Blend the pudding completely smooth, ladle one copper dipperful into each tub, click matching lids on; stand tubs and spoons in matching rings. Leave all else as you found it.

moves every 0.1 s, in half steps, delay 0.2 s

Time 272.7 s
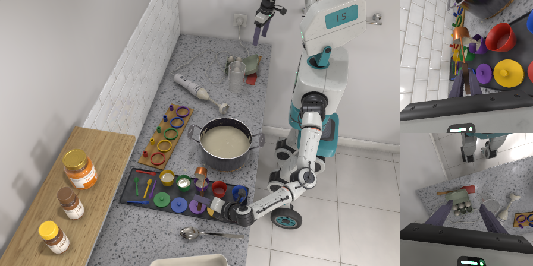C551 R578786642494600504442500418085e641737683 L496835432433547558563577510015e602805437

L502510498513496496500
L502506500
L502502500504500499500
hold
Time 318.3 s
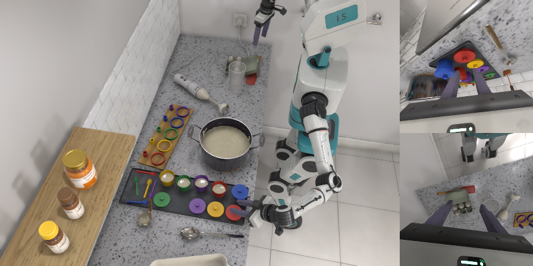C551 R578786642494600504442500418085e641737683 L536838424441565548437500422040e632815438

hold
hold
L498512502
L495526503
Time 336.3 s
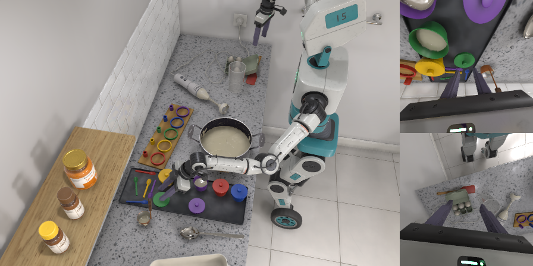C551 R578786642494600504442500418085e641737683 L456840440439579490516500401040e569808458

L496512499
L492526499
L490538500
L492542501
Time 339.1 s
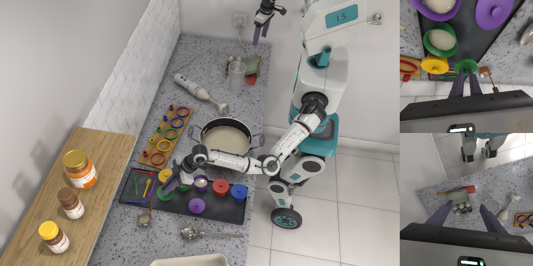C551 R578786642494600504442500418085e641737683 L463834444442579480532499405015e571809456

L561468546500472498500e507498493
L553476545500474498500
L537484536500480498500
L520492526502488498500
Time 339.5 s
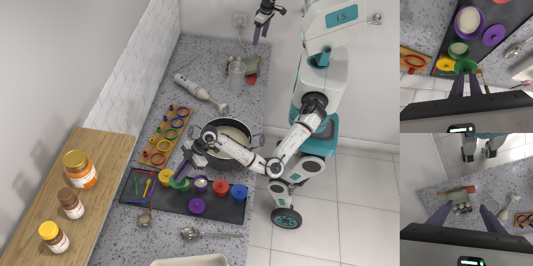C551 R578786642494600504442500418085e641737683 L476826453448579467551498414015e573809454

L508496511
L503500505
L500500502500500500500
hold
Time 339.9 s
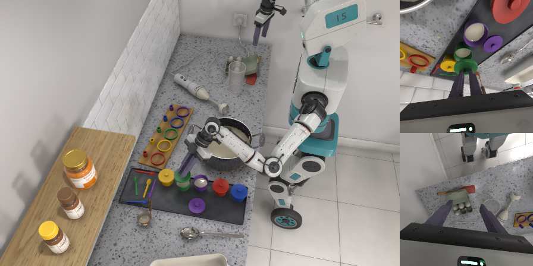C551 R578786642494600504442500418085e641737683 L479825456450580465556499417015e572809455

L500504500
L502518502
L502534502
L499548504
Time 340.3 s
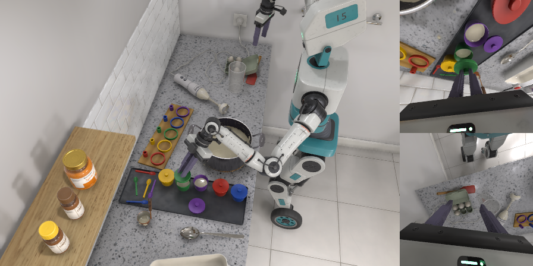C551 R578786642494600504442500418085e641737683 L479827457450580465556498417015e573810455

L500554502
L500550502
L500542500
L502540500
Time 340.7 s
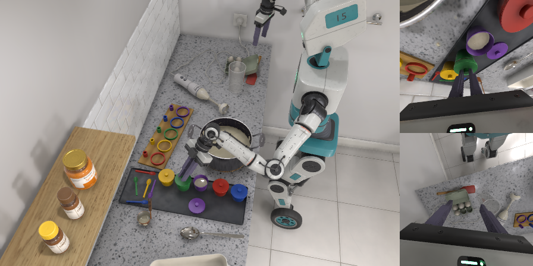C551 R578786642494600504442500418085e641737683 L479838457450579465556499417015e576814455

L502550500
L502560500
L502566500
L502568500
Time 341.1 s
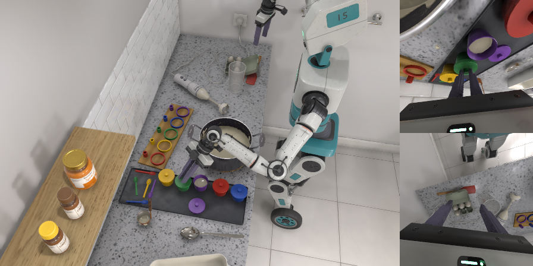C551 R579786643493600504442499418085e641736684 L479839457447576464556500417015e578815454

hold
hold
L502536500
L500510500504500487525
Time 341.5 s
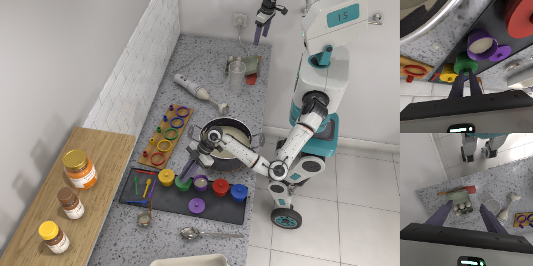C551 R579786643493600504442499418085e641737684 L479839457446576463556500417015e578816453

L502504500
L502502500
hold
hold
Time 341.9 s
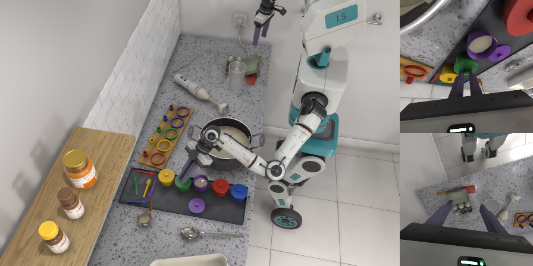C551 R578786642494600504442500418085e641737683 L479839457450579464556498417016e576815454

hold
L500500500
L500490500
L502476498
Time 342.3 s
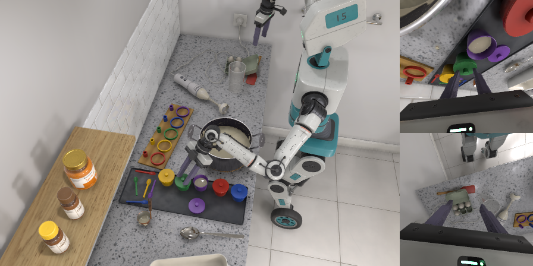C551 R578786642494600504442500418085e641737683 L479839457450579465556498417040e576815455

L511458492496502499500
L521448481492504497500e505470481
L534468463491504494500
L545498447491504492500
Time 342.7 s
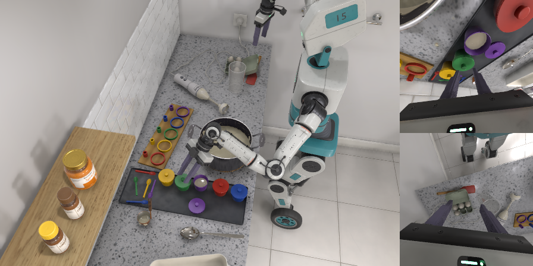C551 R578786642494600504442500418085e641737683 L481831455451579463555495416040e576811453

L545528434497504491500
L540544429505504493500
L536544431513504492500
L530532438517502493500e547486475
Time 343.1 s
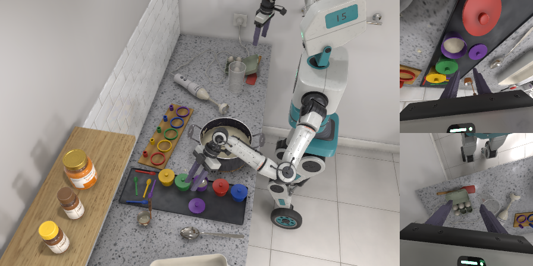C551 R578786642494600504442499418085e641737683 L490835442454581463552491415040e588804442

L522520453515502494500e526510492
L515512470513500496500e514514498
L507504483e506504499
hold
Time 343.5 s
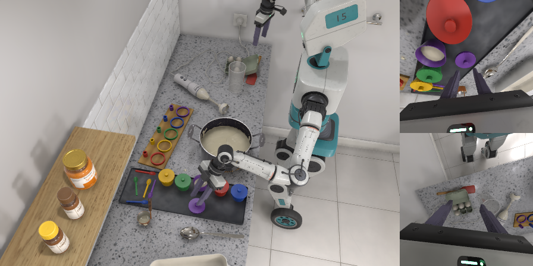C551 R578786642494600504442499418085e641737683 L495840432456586474550499413040e596804439

hold
hold
L498512502
L495526503
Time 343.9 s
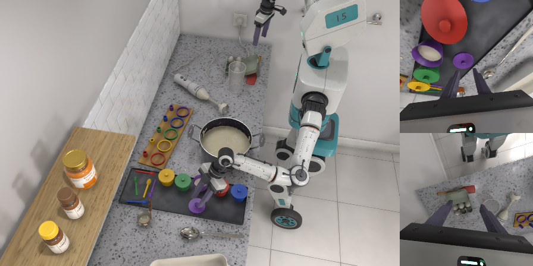C551 R578786642494600504442500418085e641737683 L495840431457586474550499414040e596804439

L495538503
L496542501
L496534501
L498520500
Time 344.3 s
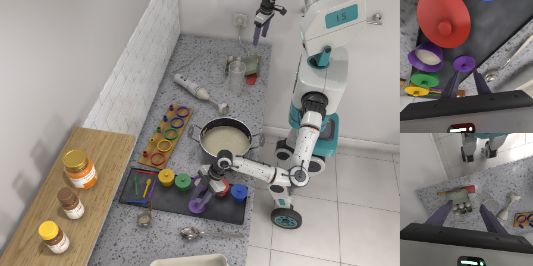C551 R578786642494600504442500418085e641737683 L494847431457586474551499414040e596807440

L500508500
hold
hold
L500502500500500500460
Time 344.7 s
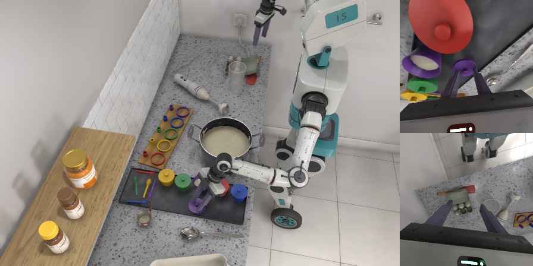C551 R578786642494600504442500418085e641737683 L494850431457586474551499414040e596808440

hold
hold
hold
hold
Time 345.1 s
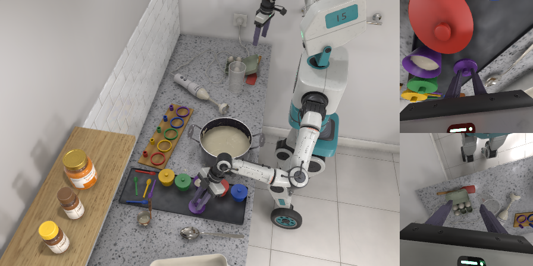C551 R578786642494600504442500418085e641737683 L494850431457586474551499414016e596808440

hold
hold
hold
hold
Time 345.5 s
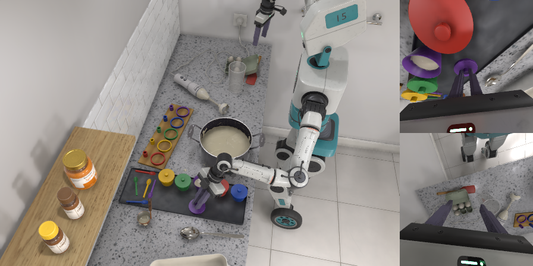C551 R578786642494600504442500418085e641737683 L494850431457586474551499414016e596808440

L500488502
L499470506500502498500
L499442518500506500500
L503424533500508500500
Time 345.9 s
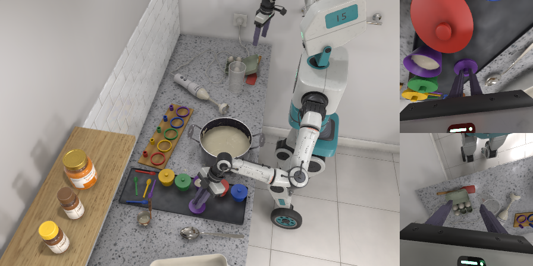C551 R578786642494600504442500418085e641737683 L494847432457587474550499413016e595806440

L503420553500508500500
L505430570
L511448579500496498500
L518464578500488498500
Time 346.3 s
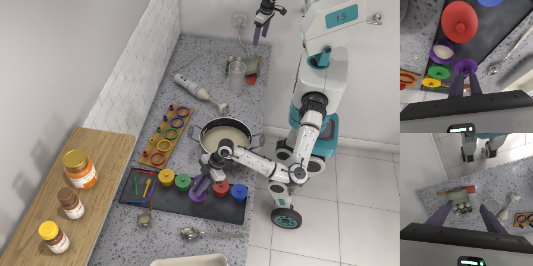C551 R578786642494600504442500418085e641737683 L495831443456586476546499411016e593798439

L514480561502488500500
L510492538502492500500
L507498517500496500500
hold
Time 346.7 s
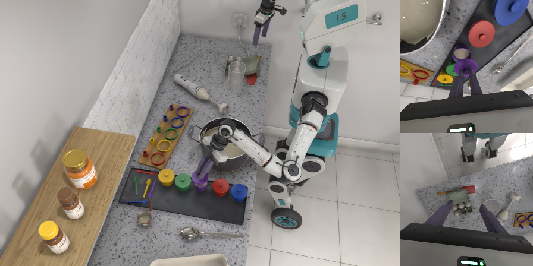C551 R578786642494600504442500418085e641737683 L498826456458587473553499415016e586799442

hold
hold
L500516502
L500534502
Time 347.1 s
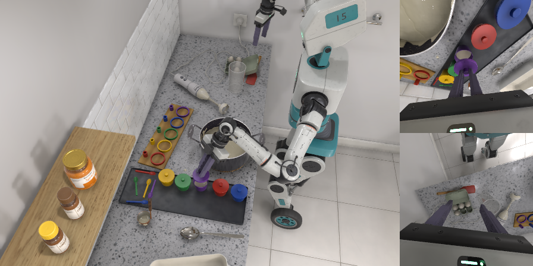C551 R578786642494600504442500418085e641737683 L499825457458587472553498415016e586800442

L498548502
L498554502
L500550500
L502540500
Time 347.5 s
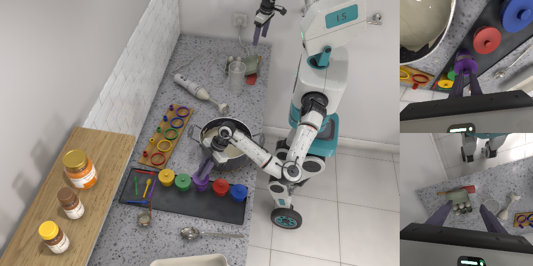C551 R578786642494600504442500418085e641737683 L498835457458587472553498415016e589801441

L502538500
L502544500
L502556500
L500562500
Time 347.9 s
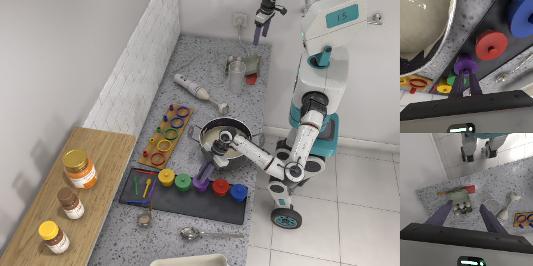C551 R579786642493600504442499418085e641737683 L499839457456585471553499415016e591801440

hold
hold
hold
L502568500
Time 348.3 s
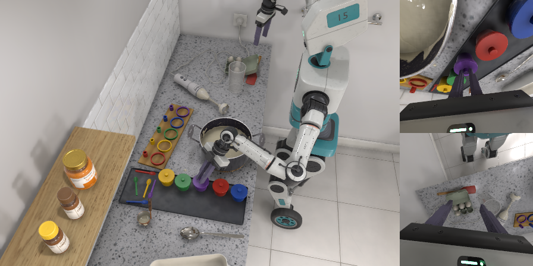C551 R579786643493600504442499418085e641737683 L498839457455584471553499415016e592801440

L502570500
L502572500
hold
hold
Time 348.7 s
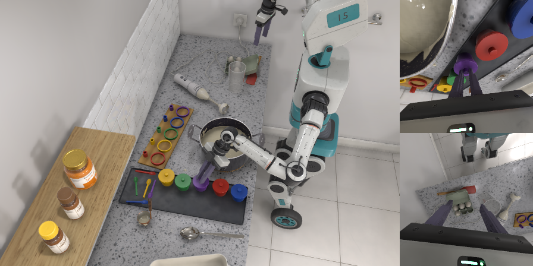C551 R580786643493600504442499418085e641737683 L498839457454584470553499415016e592801440

L502556500
L502538502
L499504504506504489500
L496466510506508491500
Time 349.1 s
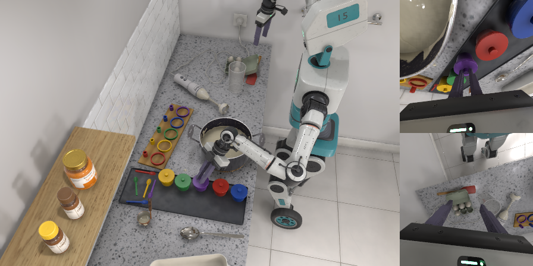C551 R579786642493600504442499418085e641737683 L498839457455584470553499415016e591801440

L487436520503516494500
L481420531500524500500
L475430539500532500500
L473438540500536500500
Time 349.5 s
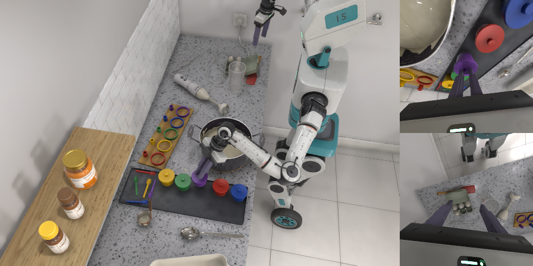C551 R578786642494600504442500418085e641737683 L496828461456587478543499410016e585801443

L473440544500536502500
L474442548500538502500
L475448557500538500500
L476452563500536500500
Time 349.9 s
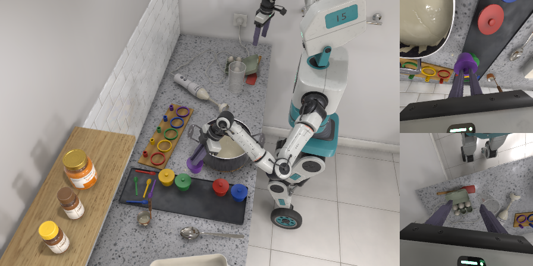C551 R578786642494600504442500418085e641737683 L490815471451587491516499401016e577801449

L476456573500536500500e461478530
L477458577500538500500e465470527
L479460580502538502500e465468529
L478466584502536502500e464474535
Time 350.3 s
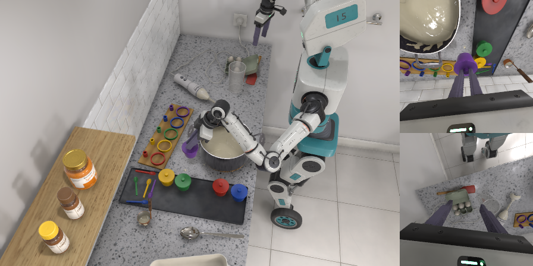C551 R578786642494600504442500418085e641737683 L485805486451587505488499401016e567796456

L481476592500536500500
L484486601500538500500
L485494605502538500500
L487498607502536500500
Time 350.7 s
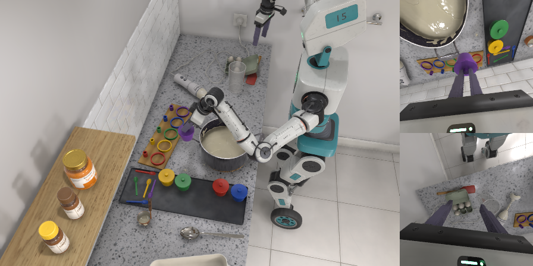C551 R578786642494600504442500418085e641737683 L481799506455587519460499408016e558792466

L488506610502536502500
L489514608500534502500
L489524606500532500500
L491534602500530500500
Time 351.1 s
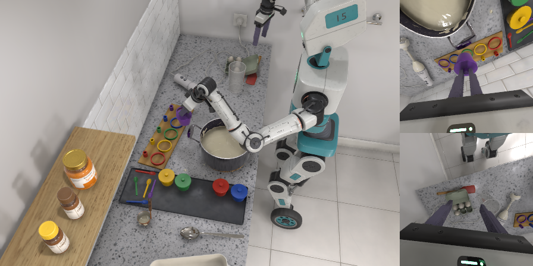C551 R578786642494600504442500418085e641737683 L478801530461587531437499422016e551792479

L494544600502530500500
L494548596502528500500
L493554592502526500500
L492562586500524500500
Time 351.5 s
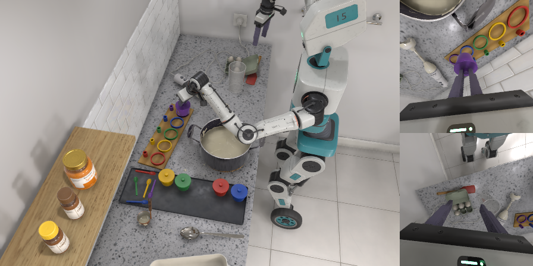C551 R578786642494600504442500418085e641737683 L477810552470587539421500439016e548794491

L493568578500522500500
L495564568502520502500
L496550550502514502500
L497532532500508500500
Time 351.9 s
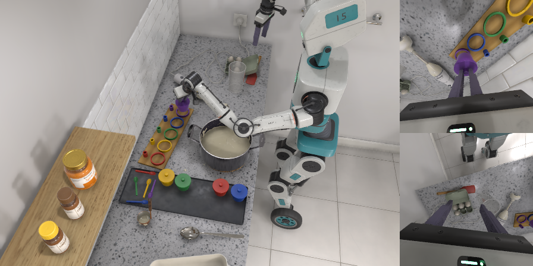C551 R578786642494600504442500418085e641737683 L476824569477587544412500453016e546799502

L498512514500504500500
hold
hold
hold
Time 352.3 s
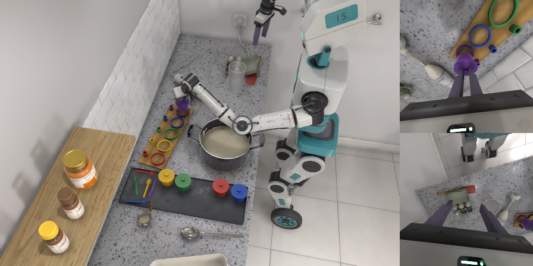C551 R578786642494600504442500418085e641737683 L475828574479587545410500457016e546800505

hold
hold
hold
hold
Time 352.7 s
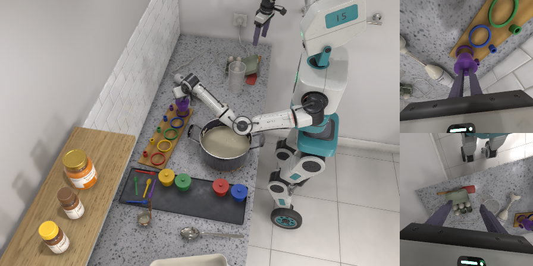C551 R578786642494600504442500418085e641737683 L475828574479587545410500457016e546800505

L500502500
L500512502
L500526502
L500536502
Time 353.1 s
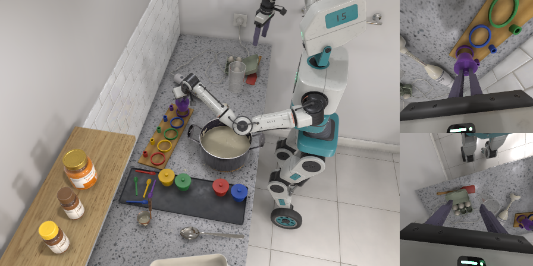C551 R578786642494600504442500418085e641737683 L475829574479587545410500457016e546800505

L500538500
L500528500
L500518500500500500524
L500508500
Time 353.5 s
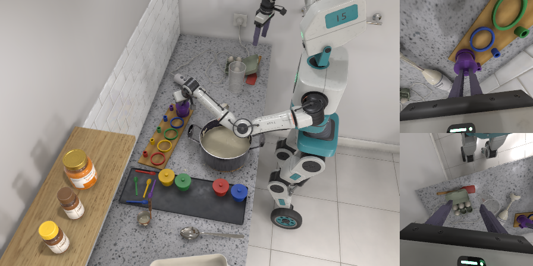C551 R578786642494600504442500418085e641737683 L475836574479587545410500457016e548804504

hold
hold
hold
hold
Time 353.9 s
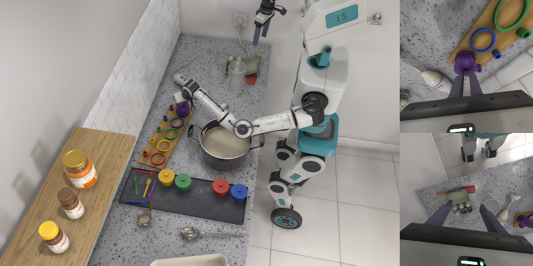C551 R578786642494600504442500418085e641737683 L475837574479587545410500457032e548805504

hold
hold
hold
hold
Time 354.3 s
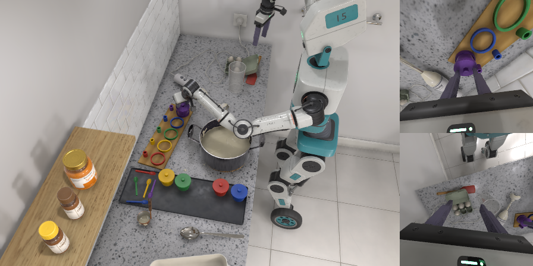C551 R578786642494600504442500418085e641737683 L475837574479587545410500457040e548805504

hold
hold
L500488500
L503472496
